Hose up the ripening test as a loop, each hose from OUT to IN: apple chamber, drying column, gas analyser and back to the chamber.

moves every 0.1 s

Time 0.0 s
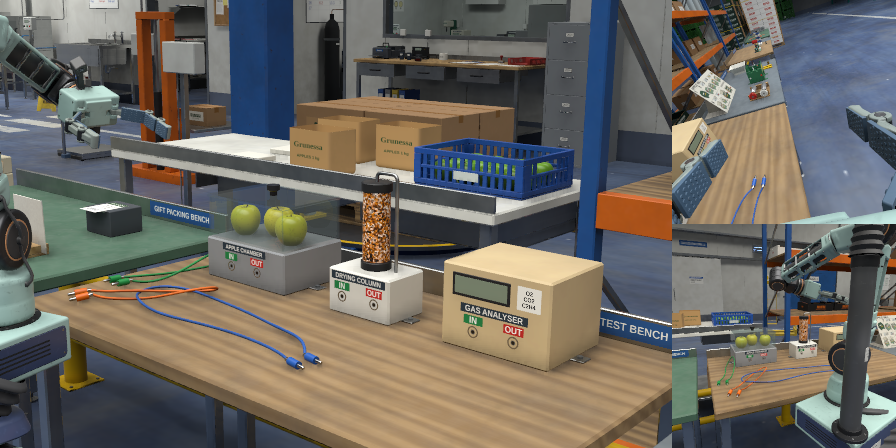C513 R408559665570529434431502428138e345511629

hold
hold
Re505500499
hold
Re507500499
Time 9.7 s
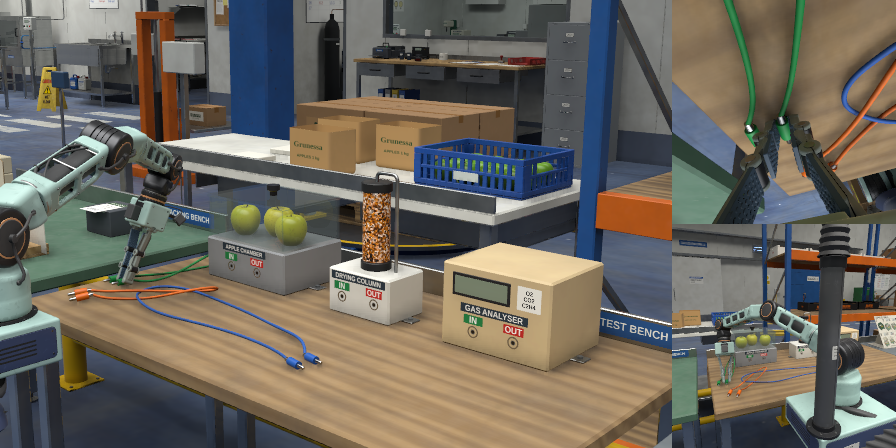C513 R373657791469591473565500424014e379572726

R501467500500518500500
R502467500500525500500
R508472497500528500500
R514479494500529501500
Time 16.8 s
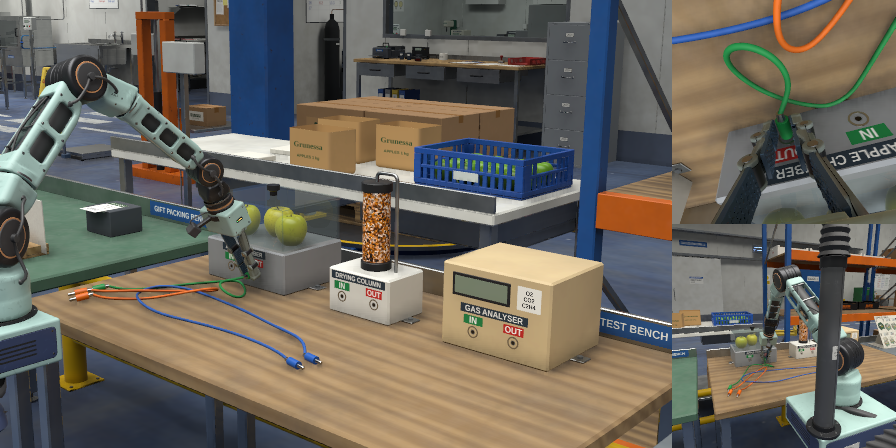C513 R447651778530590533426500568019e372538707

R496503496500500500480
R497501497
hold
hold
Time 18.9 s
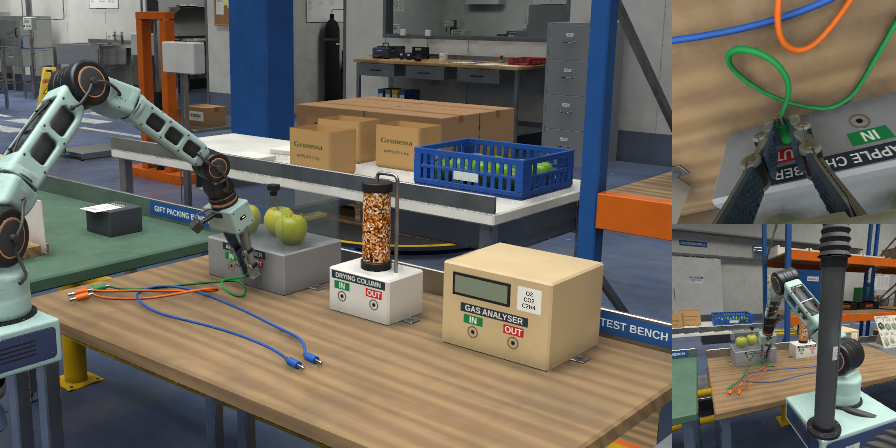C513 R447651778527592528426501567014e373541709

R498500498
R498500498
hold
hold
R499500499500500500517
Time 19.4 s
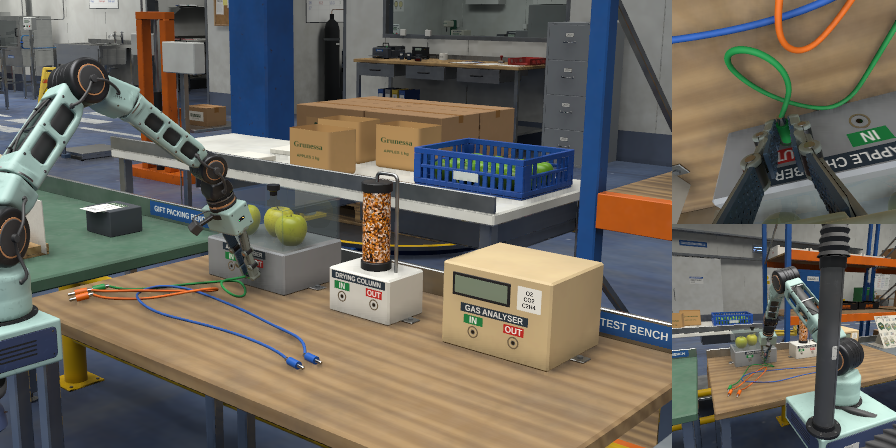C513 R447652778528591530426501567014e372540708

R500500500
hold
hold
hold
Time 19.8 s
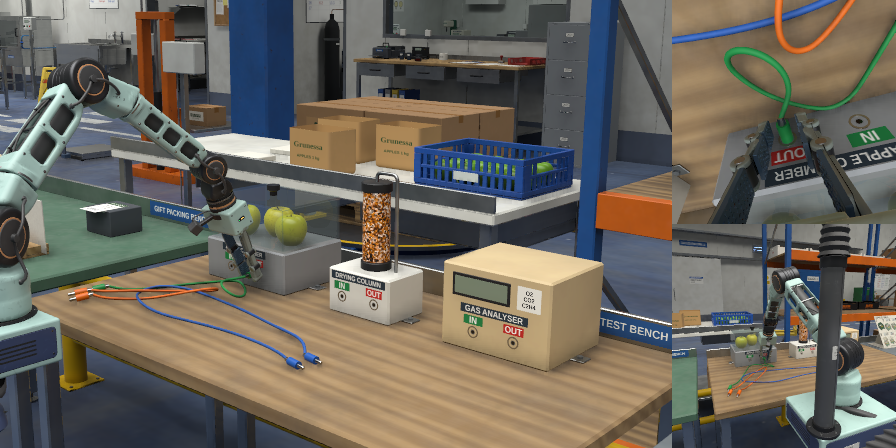C513 R447652778528591530426501567031e372540708

hold
hold
R495488495
R490474490499498500500
R486463488499489500500
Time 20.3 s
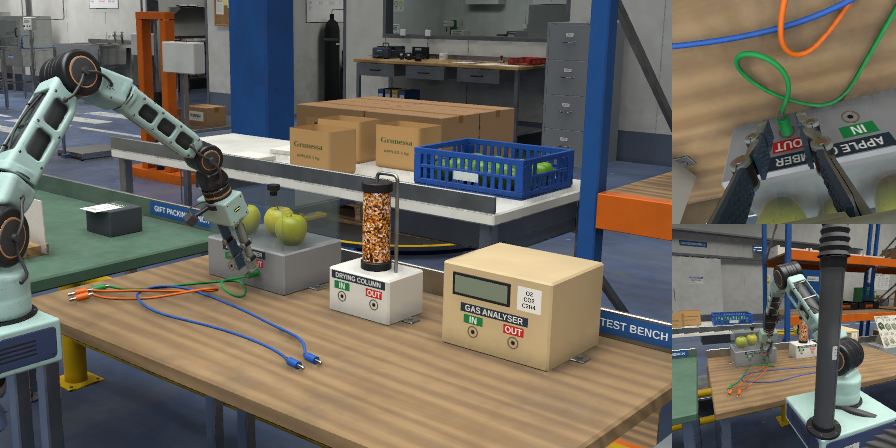C513 R444644775527591530424502565031e370536705

R483463490500479501500
R478465495500472501500
R473472500500470501500
R468483504499470501500
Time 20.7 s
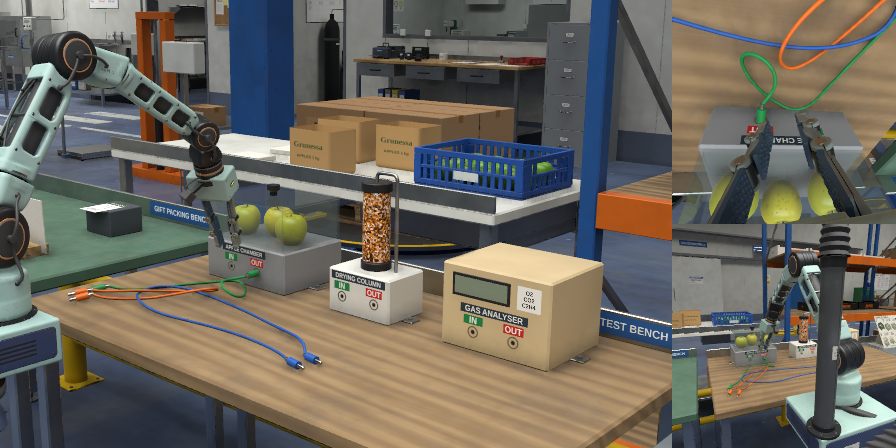C513 R434630773513592538404502529031e371526691

R466492504499470501500
R464497504500470501500
R466499503500471501500
R467500504500471501500
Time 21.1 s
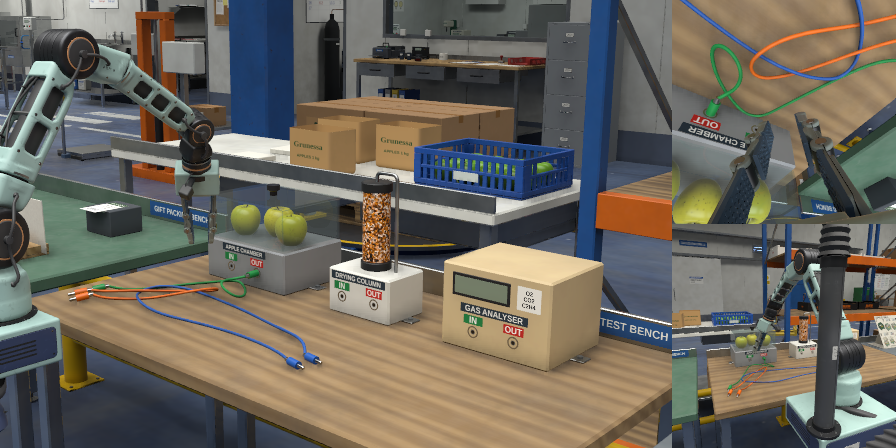C513 R419629775495592539401501484031e374524686

R468500504500470501500
R468500503499469501500e505505505
R468500503499470501500e504506508
R468500504500471501500
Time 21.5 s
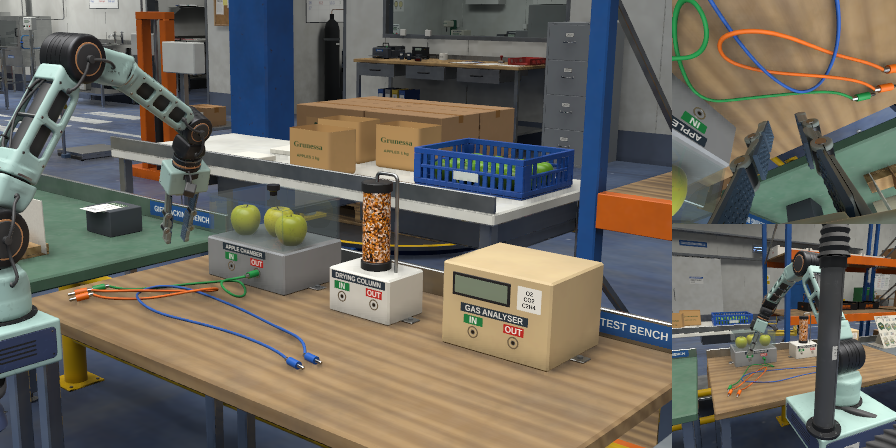C513 R404629776478592531419500442031e376526688

R469500503500470500500
R469501502500470500500
R468500503500470501500
R469500503500471501500
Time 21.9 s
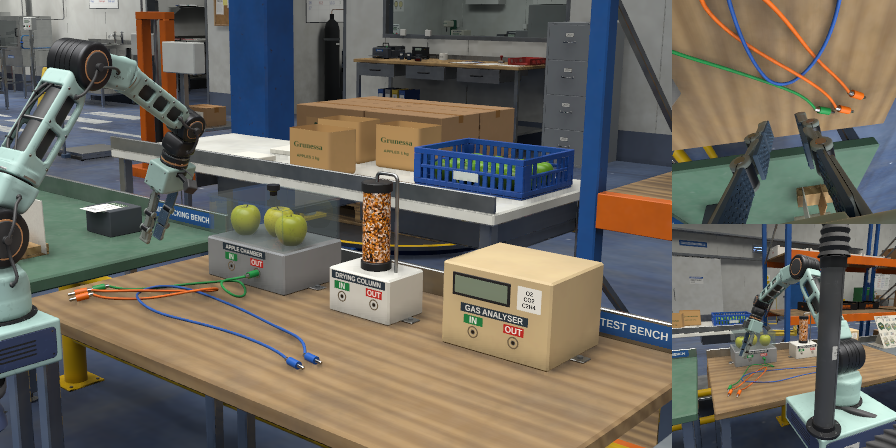C513 R391629777467592518452500412031e378529692

R468501502500470500500
R466502502499470500500
R466504503499471500500
R466510503500470500500
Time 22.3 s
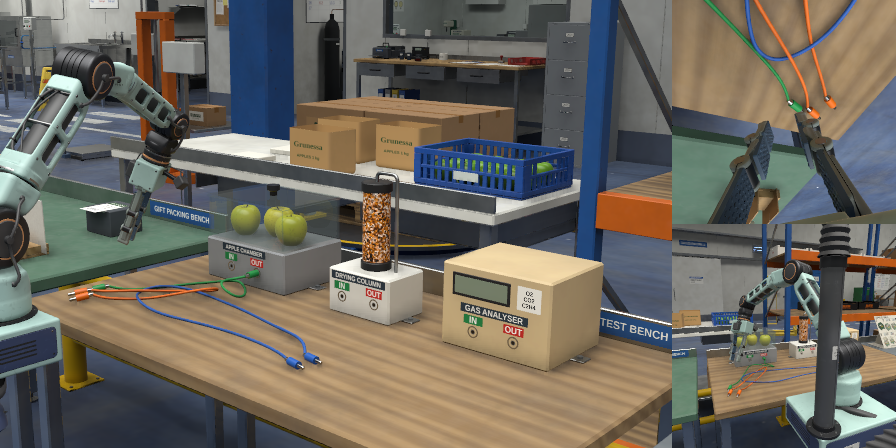C513 R376630779463593501496499400031e378534699

R468515502500471500500
R470522502500472500500
R475528502500474500500e493519523
R482529501500478501500e494519521
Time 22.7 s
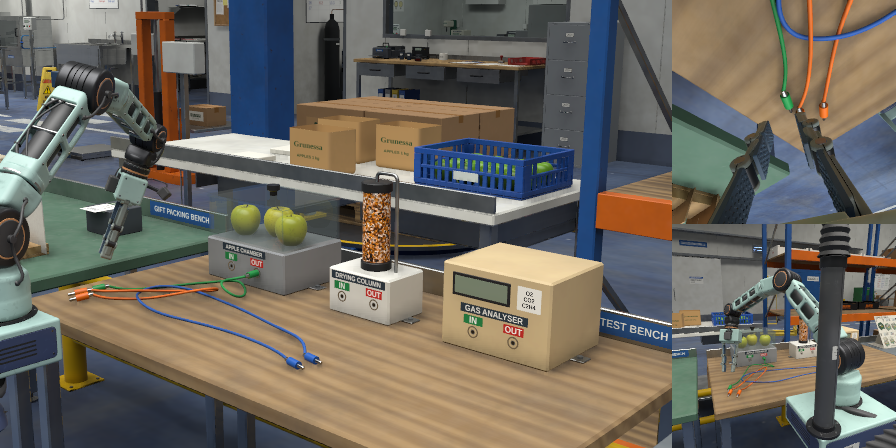C513 R364641780466593485537499407031e376542709

R488526501501484500500
R494516500501491500500
hold
hold
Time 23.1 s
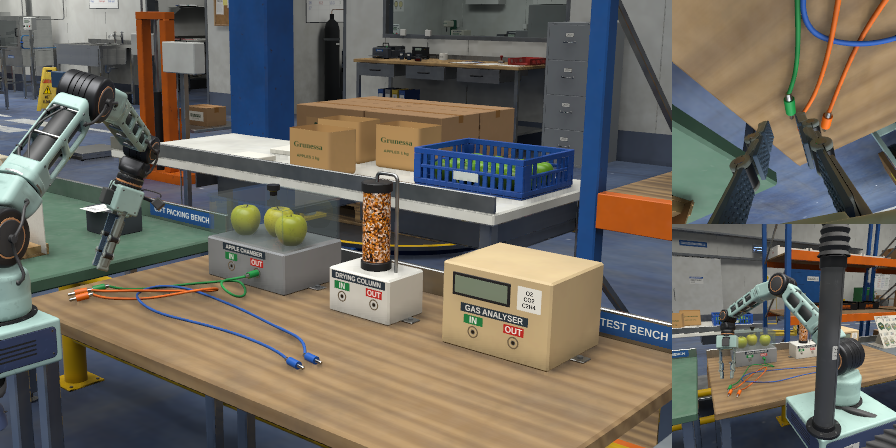C513 R362646780468593482548500412031e374546713

hold
hold
R501507497500502499500
R502514493500505499500
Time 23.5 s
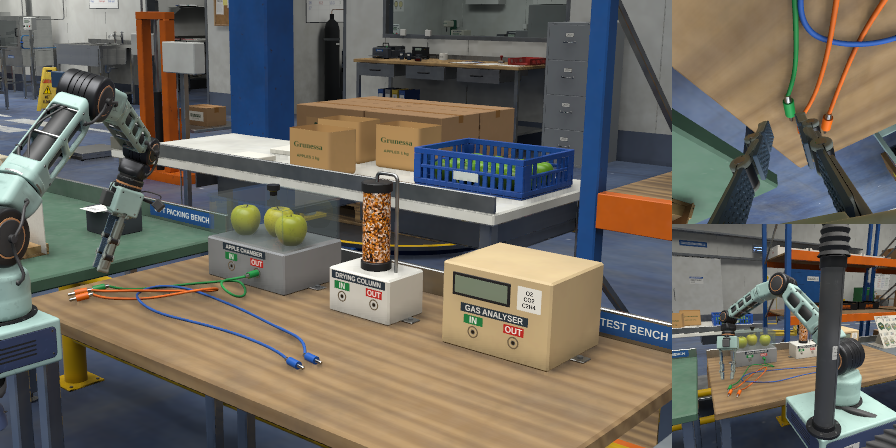C513 R362648779468593483546499411031e375546713

R502521492501506499500
R502523493501506498500
R501521496501504498500
R500516499
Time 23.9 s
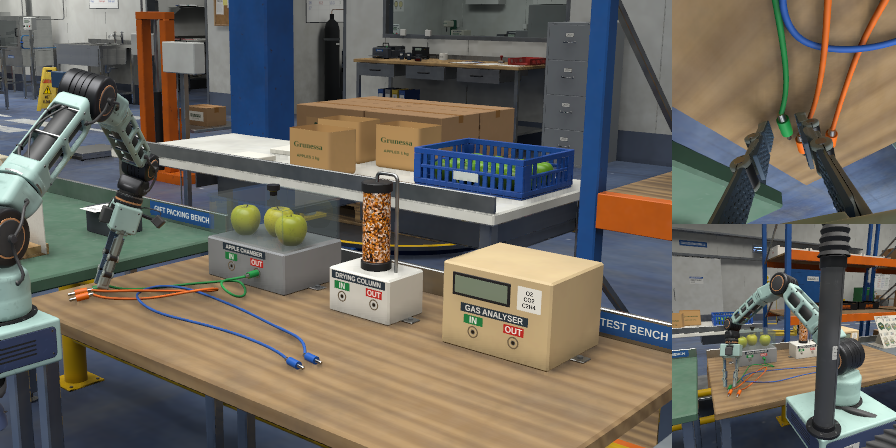C513 R362657777469594486539500408031e376545712

R500509500
hold
R500501500
hold
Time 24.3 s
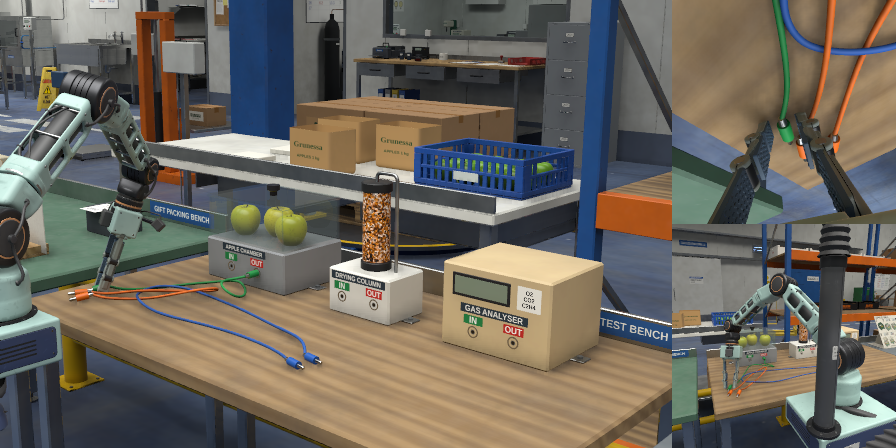C513 R362659777469594487539500408031e376546712

R500501500500500500469
hold
hold
hold
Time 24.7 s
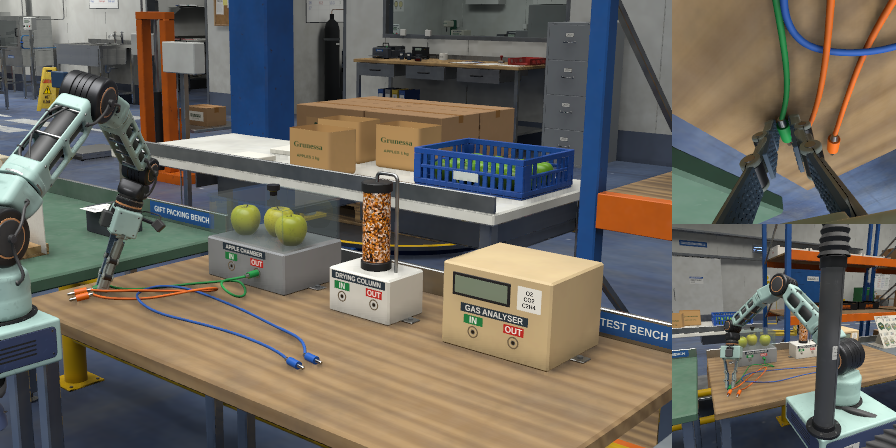C513 R362659777469594487539500408015e376546712

hold
hold
R500498500500501500500
R500487500500502500500
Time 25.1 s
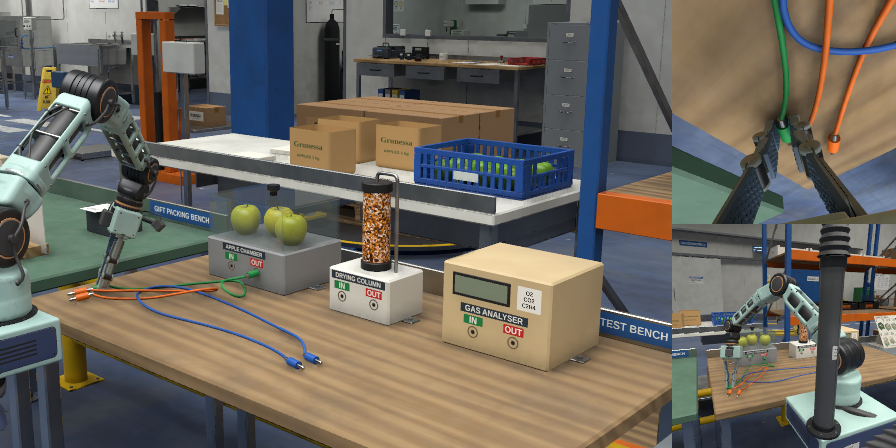C513 R362658777468594487538500408014e376546712

R501474500500505500500
R503464499499509501500
R506456497499514501500
R514452494500519501500
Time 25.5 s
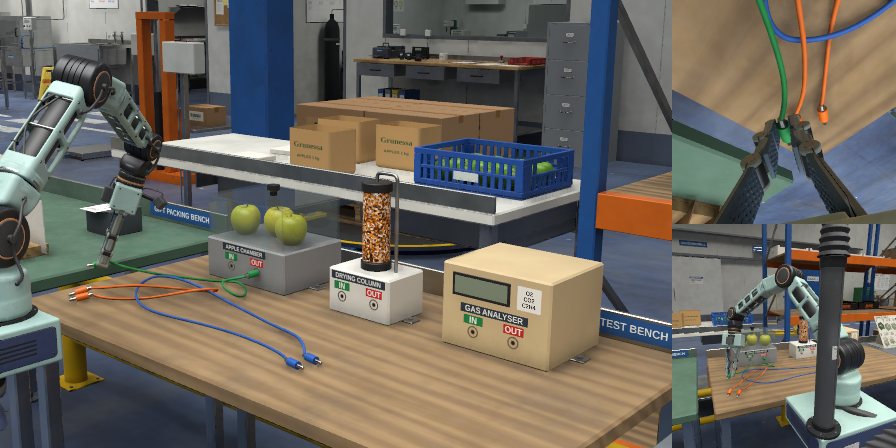C513 R364641776466594492522500403014e375538706

R525453489499523501500
R539467483499526502500
R547483478500528502500
R551493476500529502500
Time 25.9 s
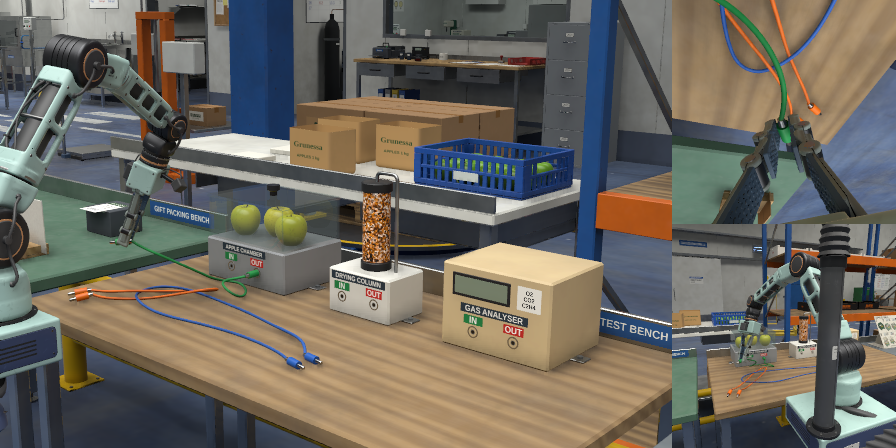C513 R382629767463593507482500402014e376528691

R551498476500528502500e505489477
R550501477500528501500
R548500478500528501500
R548500478500529500500
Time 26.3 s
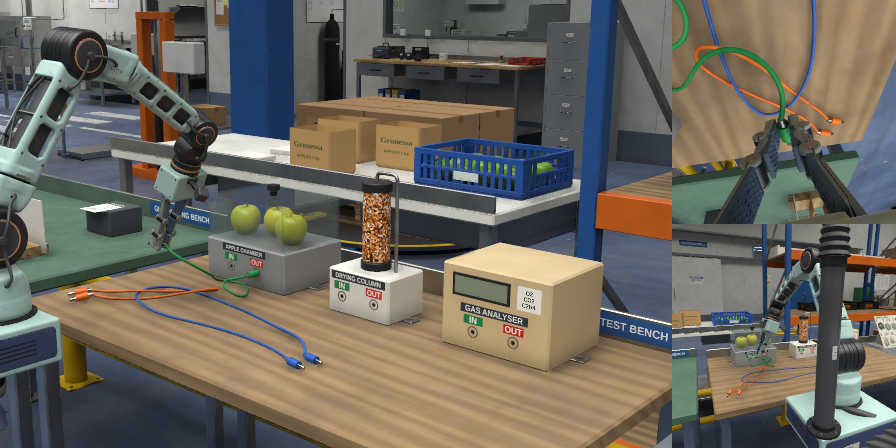C513 R404629757467592523442500418014e379524681

R546500479500528500500
R546500479501528500500
R546500479501529500500
R545500478501529500500
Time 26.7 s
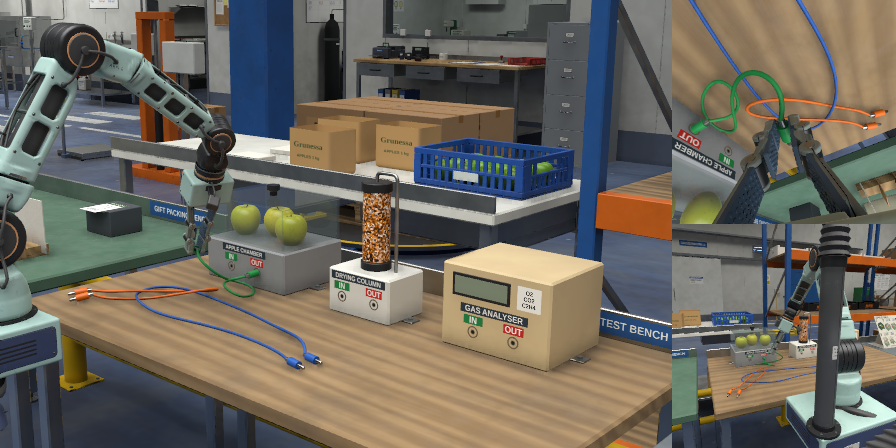C513 R424629748479591536413500451014e380521674

R546500479501528500500
R547500478501528500500
R549500477501529500500
R549500477501529500500
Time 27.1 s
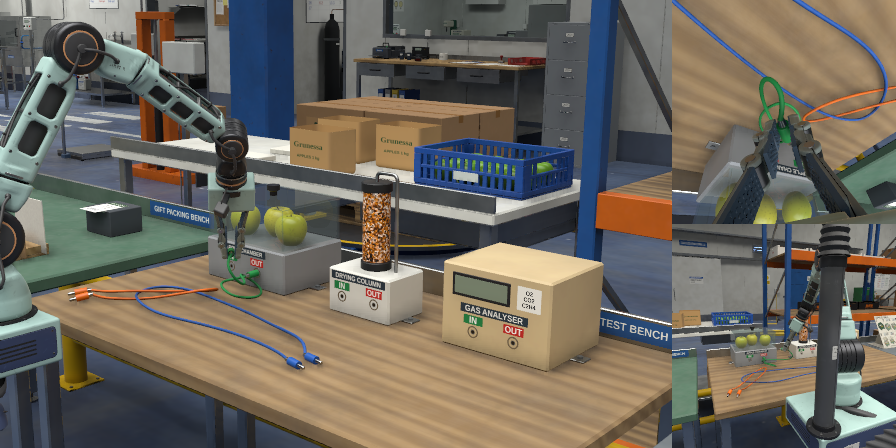C513 R445629738496590544400500492014e382521670

R549500477501529499500
R551500476501528499500
R553501474501528499500
R554507473501528499500e512508506
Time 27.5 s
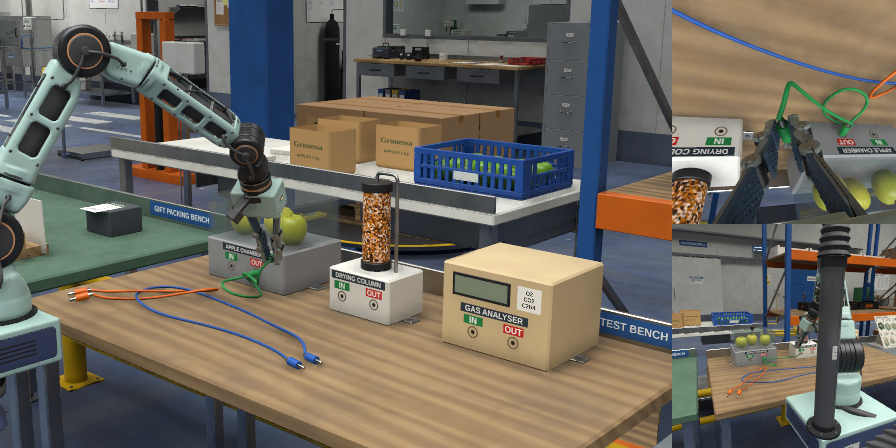C513 R467629727515589544406499534014e385522669

R551515475501526498500e515511509
R541527481500523498500e518514511
R530536488500519498500e519516512
R522537498500514498500
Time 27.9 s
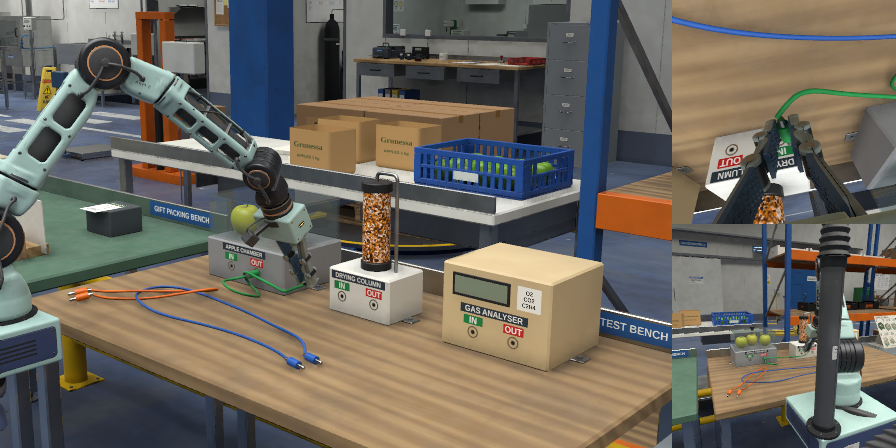C513 R484642720530588538422499562014e393528674

R518533506499510498500
R515525511499505499500
R512518513
R507509508
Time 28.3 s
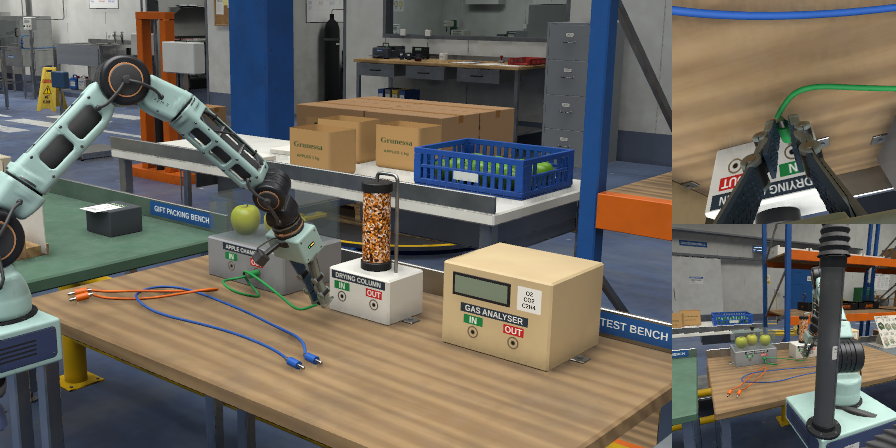C513 R490651725533588535426500567014e400536680

hold
R500499501
hold
hold
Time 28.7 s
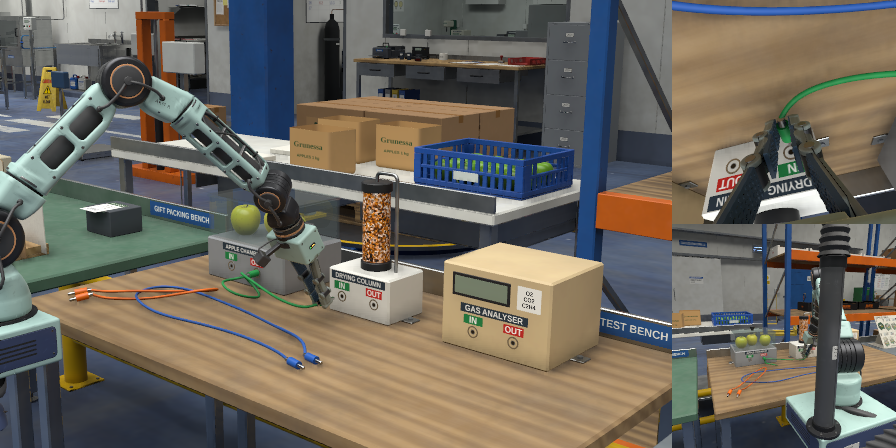C513 R490651725533587536426500567014e401537680

hold
hold
R504501502500500499500
R509501505501500499500
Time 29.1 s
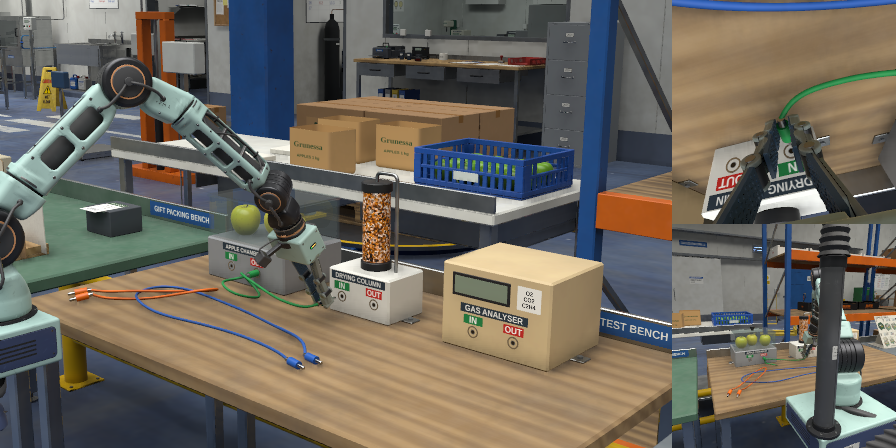C513 R492652726534587536426501567014e401537680

R508501506501500499500
R506501505
R504500505
R504500504
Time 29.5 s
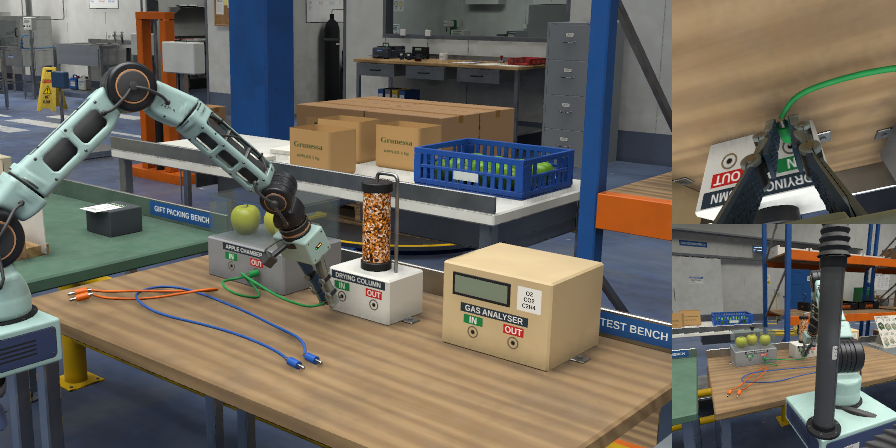C513 R494652728534587536426501568014e403539681

R503500503
R503500503
R504500504
R505500505
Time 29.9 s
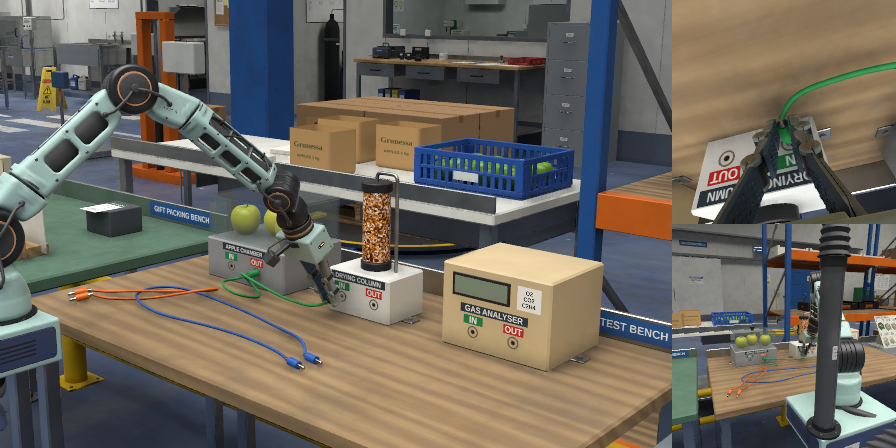C513 R495652730534587536426501568014e403540683

hold
hold
hold
R506500507
R509500511
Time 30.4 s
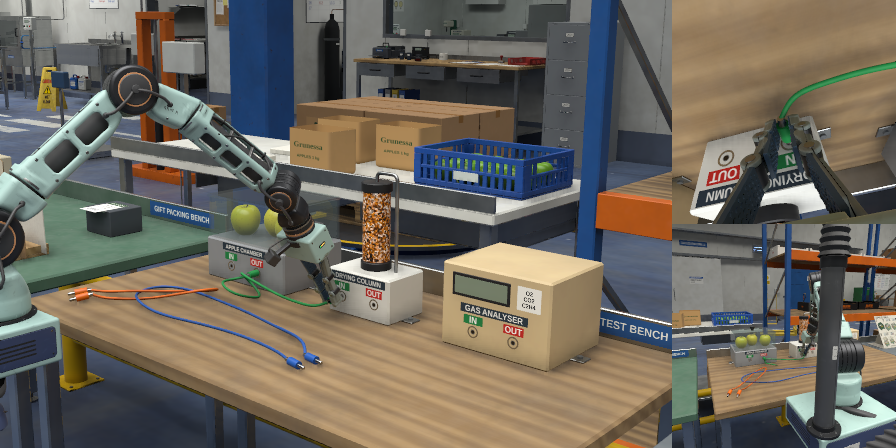C513 R496652730534587536426500568014e404541684

R510499513
R512498516
R514498518
R515498519
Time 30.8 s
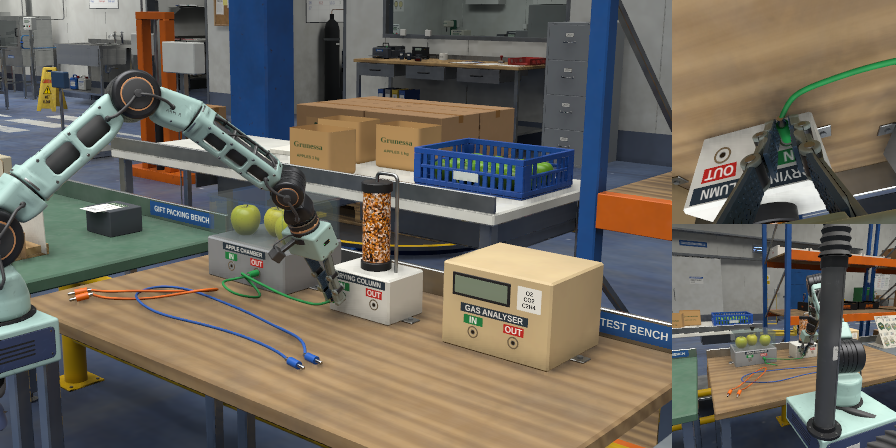C513 R497652732532588534426500568014e404544686

R512498517
R511498516
R507499510
R502500503
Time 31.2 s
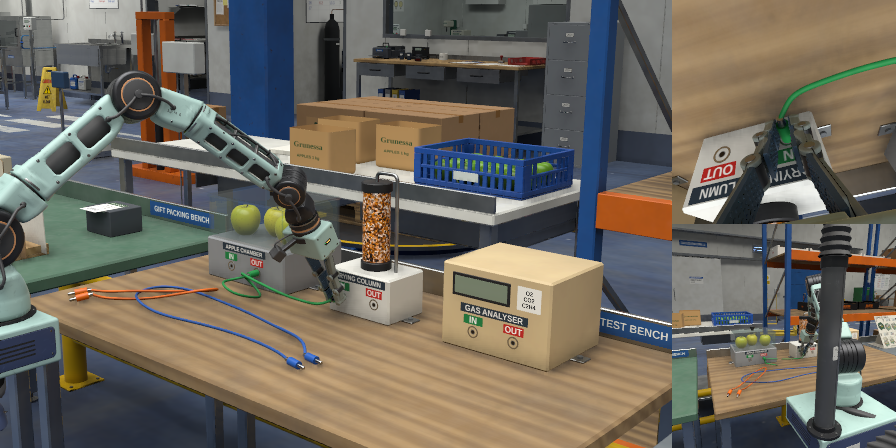C513 R497652732532588534426501568014e404544686

R500501500
R498501499
R498501499
hold
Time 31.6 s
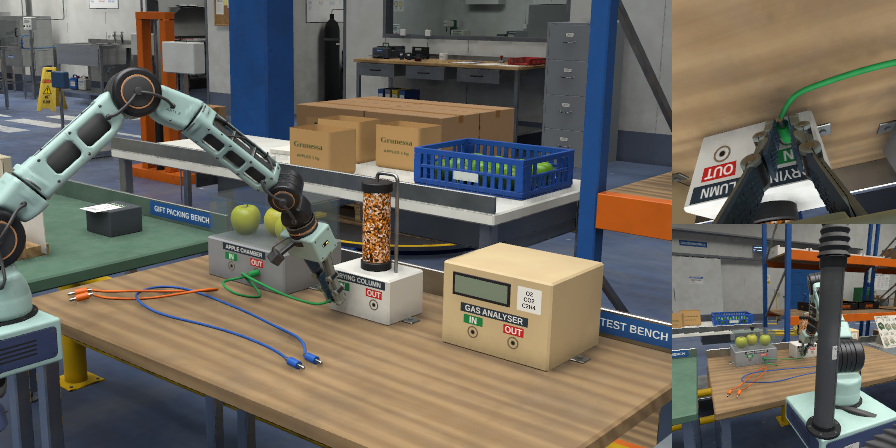C513 R497652732534587536426501568014e404542684

hold
R499500500500499501517
R500500500500499500500
hold
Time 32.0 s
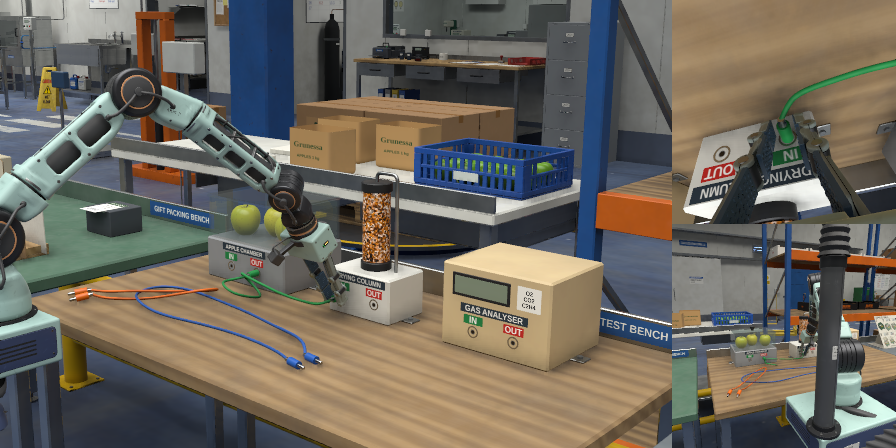C513 R497652732534587536426501567031e404542684

R500500500500500500500
hold
hold
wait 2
R495488495
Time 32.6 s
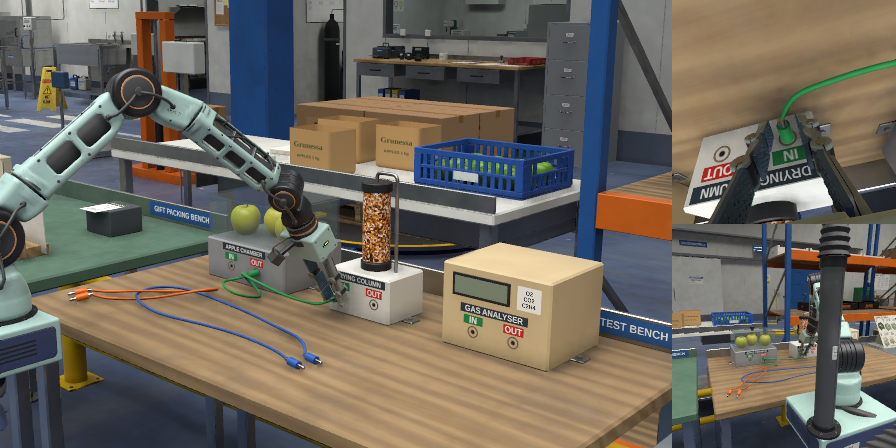C513 R497652732534587536426501567031e404542684

R490474490500499500500
R485462488500494500500e481477488
R481459491500487501500
R469462502499481501500
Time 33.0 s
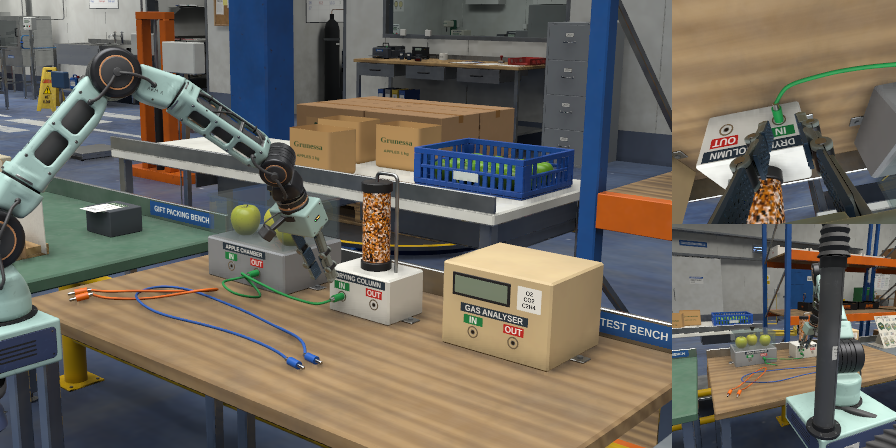C513 R490635727529587540418501557031e397533678

R456470511499477501500
R444483518499473501500
R441494519498472501500
R441499519498471502500
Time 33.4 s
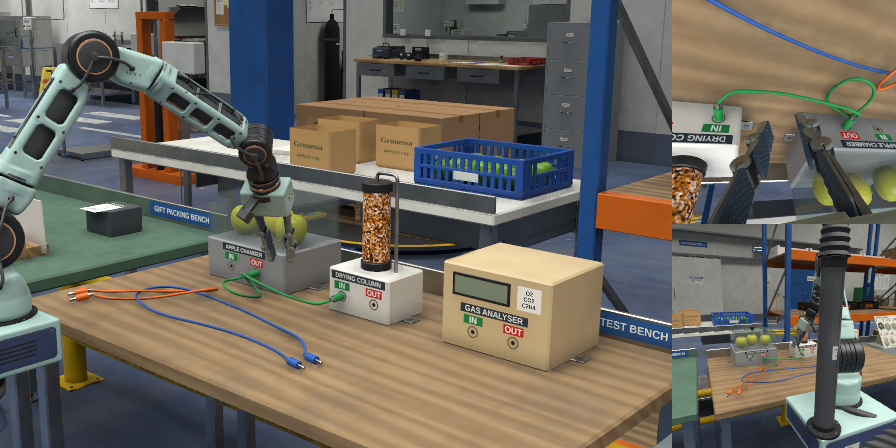C513 R466629735511588546402502521031e388525672

R442500519498470502500
R444501518499470501500
R445501518499470501500
R447500516499470501500
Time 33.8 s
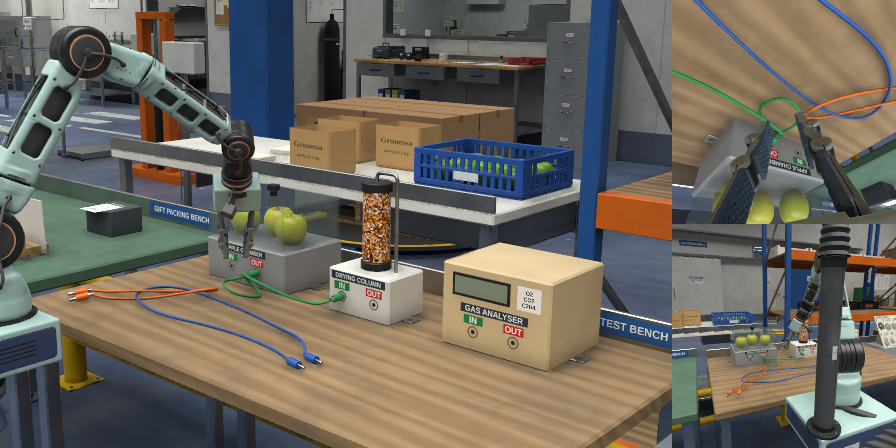C513 R441629743490589544403501476031e384522671

R448500516498470500500
R448500516498471500500e492499510
R449500516499471500500
R449500515499470500500
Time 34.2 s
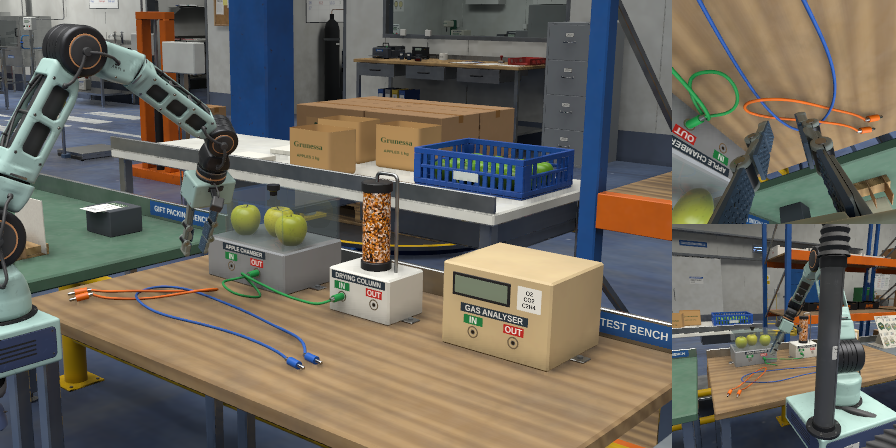C513 R418629749473590533423501436031e381522675

R449500515499470500500
R448500516499471500500
R448500516499471499500
R446500516499471499500
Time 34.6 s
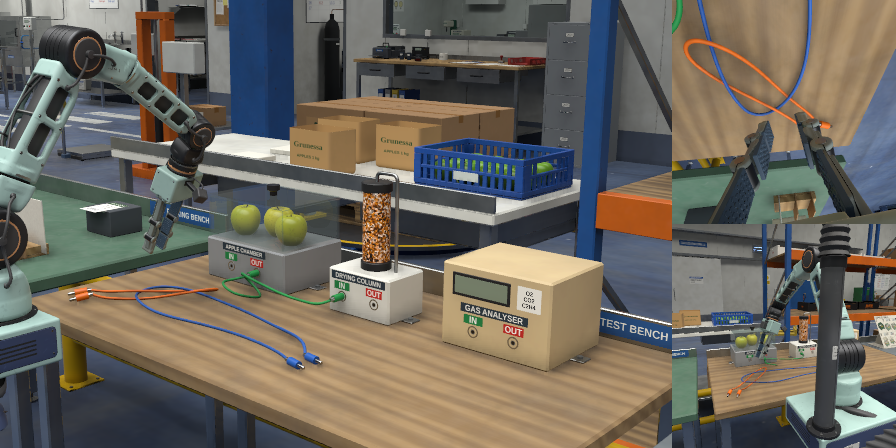C513 R396629756464592517459501409031e379523680

R446500516499471499500
R442501517500470499500
R443502518500472499500
R445509516500474499500
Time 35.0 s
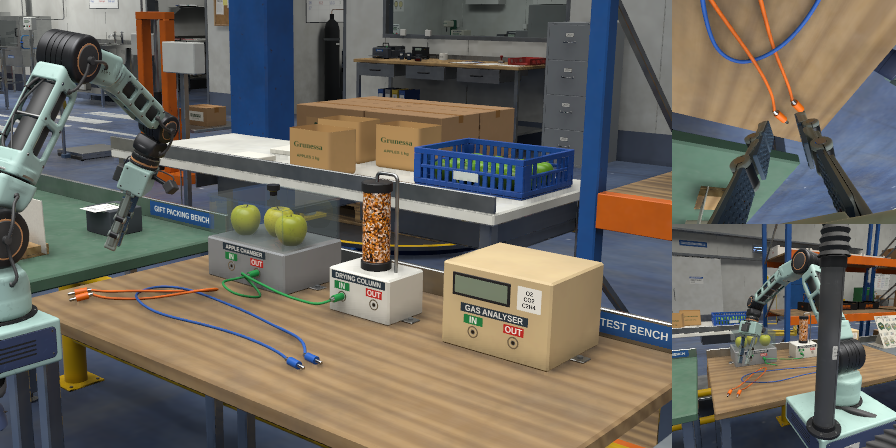C513 R371630764462593499501500400031e375525688

R452517514500478500500e490512526
R463524511500482500500
R472529509500485500500
R483529506501489500500
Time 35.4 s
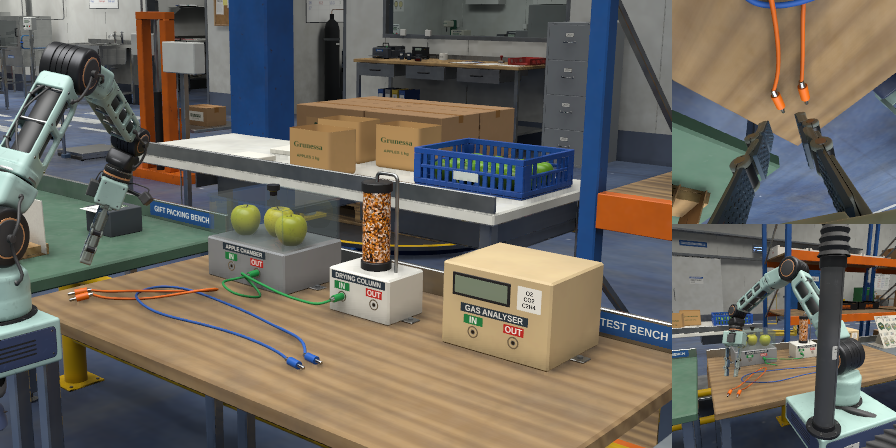C513 R355641769464593489528499404031e371532700

R490526503501491500500
R494515501
hold
hold
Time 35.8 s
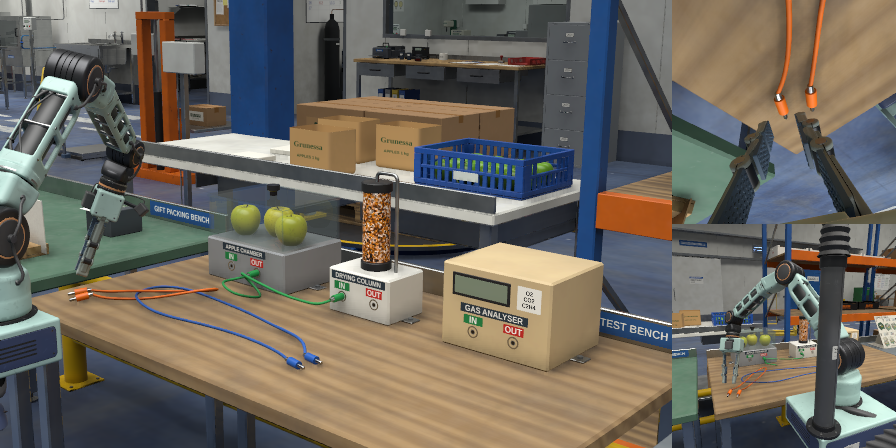C513 R353646769465593487533500406031e372535704

hold
R501507500
R502515500500500499500
R502522500500499499500
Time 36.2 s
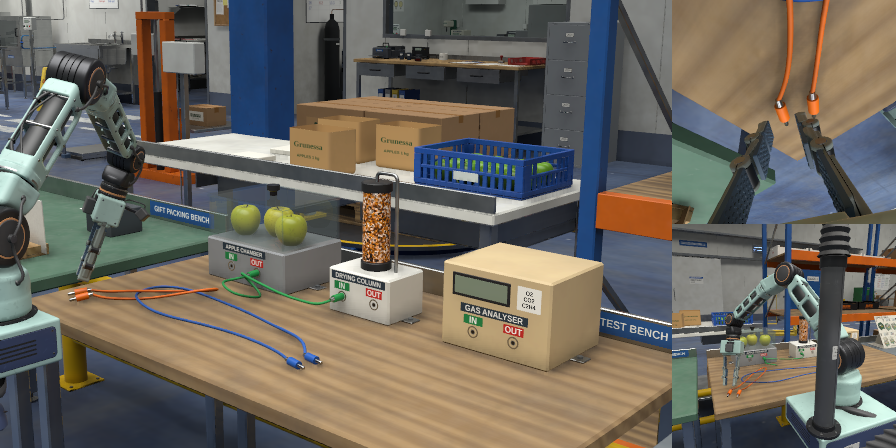C513 R354651769466593487534500406031e372537705

R500523500
R500520500
R500515500
R500508500
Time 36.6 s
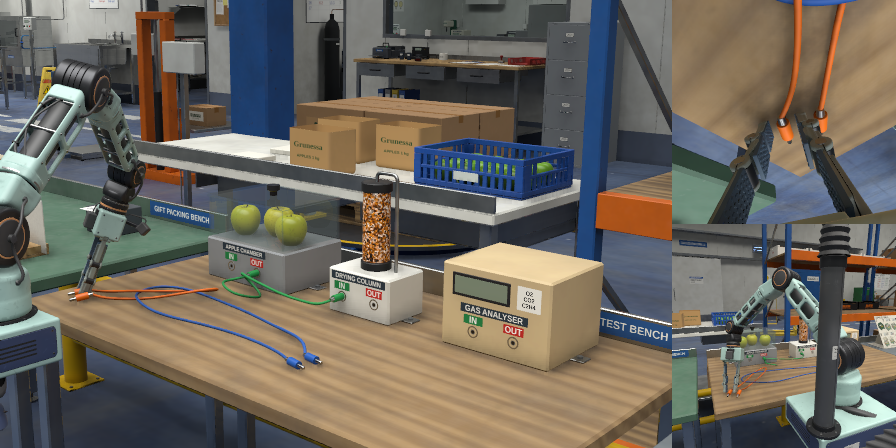C513 R354659769466593487534500406031e374541708

R500503500501500499500
hold
hold
R500501500500500500469
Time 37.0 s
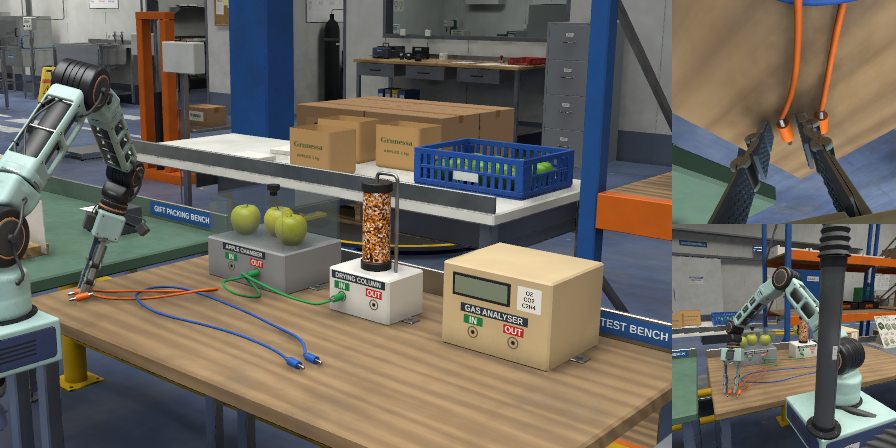C513 R354659769466593488534500406031e374540708

hold
hold
hold
hold
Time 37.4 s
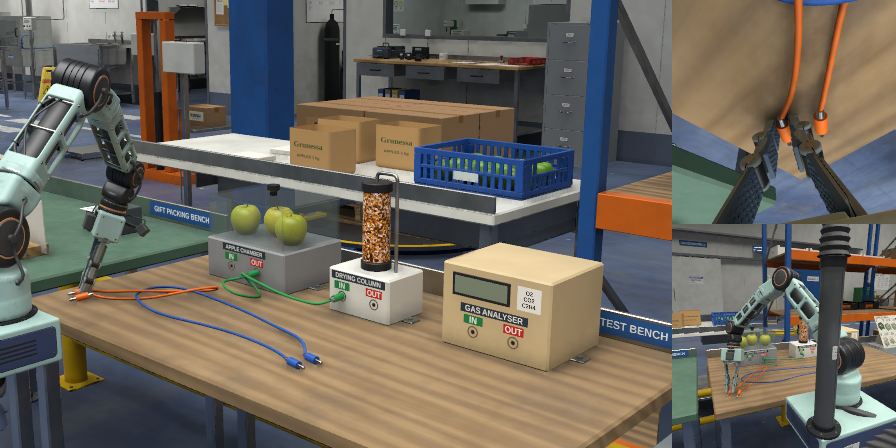C513 R354659769466593488534500406015e374540708

hold
R501498500
R501487500499502500500
R501474500500504500500
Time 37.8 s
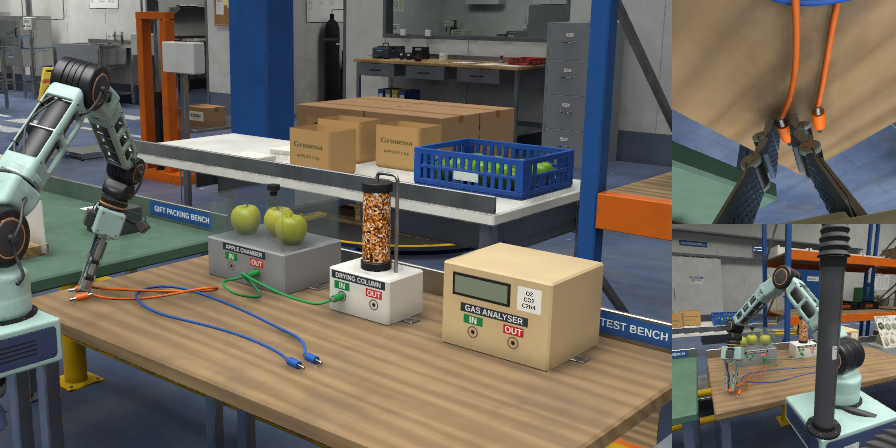C513 R354655769466593488532500405014e373539707

R502462500500508501500
R505457498500512501500
R515453494499516501500
R525454488499519501500
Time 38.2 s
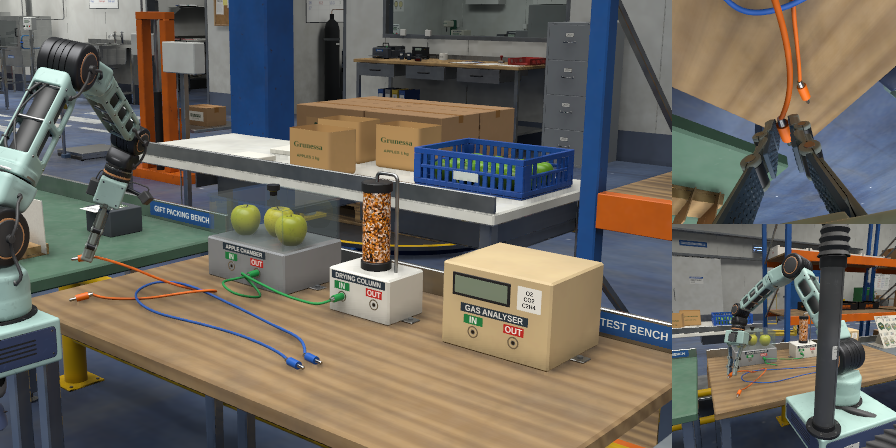C513 R359636767464593496512500401014e372529697

R538468483500520502500e499480469
R549483479500522502500
R554493477499524501500
R557498476499525501500
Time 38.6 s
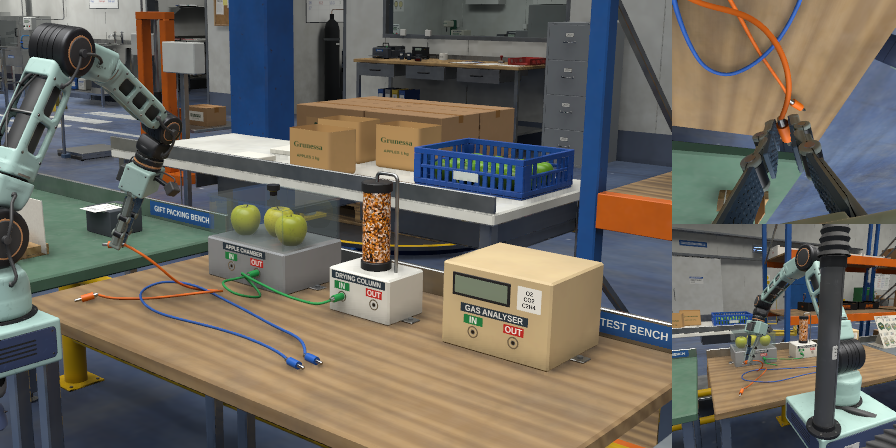C513 R380629758462592509477500403014e373522684

R556500476500526501500
R556501476500527500500
R557500475500528500500
R555500476500528500500
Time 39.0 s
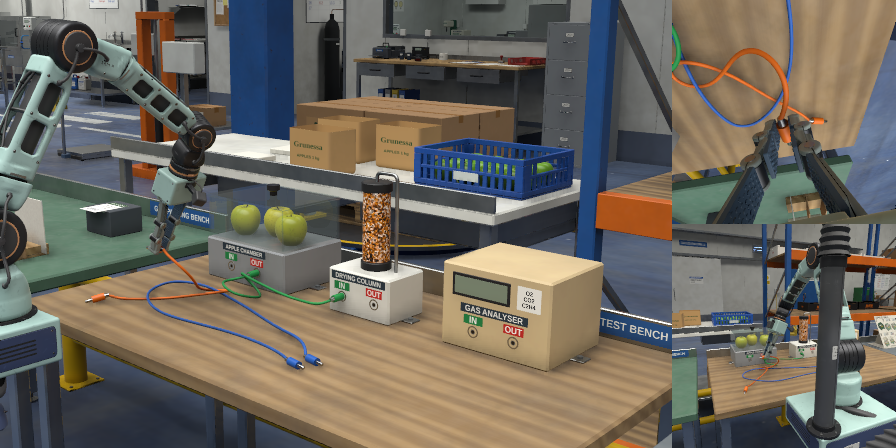C513 R405629747468591525440500420014e377520675

R555501476500528500500
R554500477501528500500
R556500476501529500500
R556500476501529500500
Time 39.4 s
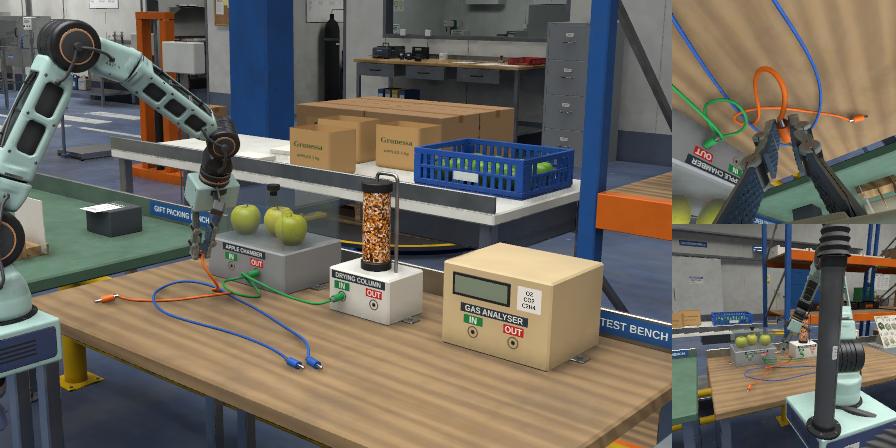C513 R429629736480591537412500452014e380520669

R556500476501529500500
R557500475501529500500
R557500475501528500500
R557500475501528499500
